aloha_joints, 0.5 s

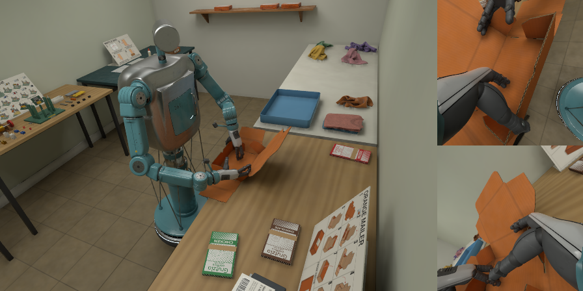R joints 12 21 -22 82 112 -39 1, 469 -70 850, -6 100 -4, 98 6 -17, 96, tips 15 -12 123, 21 106 124, 6 107 125. L joints 31 22 -53 111 26 -94 31, 364 79 799, -34 17 -93, -82 42 38, 96, tips 16 8 123, 21 -106 124, 4 -105 125. Torso joints 318. Base. Camera 978 -1041 1686, -44 71 -55, 87 48 -9
[0.550, 0.376, -0.926, 1.932, 0.457, -1.641, 0.536, 1.00, 0.016, 0.008, 0.123, 0.021, -0.106, 0.124, 0.004, -0.105, 0.125, 0.214, 0.369, -0.378, 1.428, 1.953, -0.688, 0.010, 1.00, 0.015, -0.012, 0.123, 0.021, 0.106, 0.124, 0.006, 0.107, 0.125, 0.318, 0.000, 0.000, 0.000]

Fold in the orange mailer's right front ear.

[0.556, 0.364, -0.927, 1.880, 0.487, -1.656, 0.522, 1.00, 0.015, 0.006, 0.123, 0.021, -0.106, 0.124, 0.003, -0.122, 0.123, 0.090, 0.362, -0.325, 1.506, 2.006, -0.713, -0.140, 1.00, 0.015, -0.012, 0.123, 0.021, 0.106, 0.124, 0.002, 0.106, 0.126, 0.315, 0.000, 0.000, 0.000]
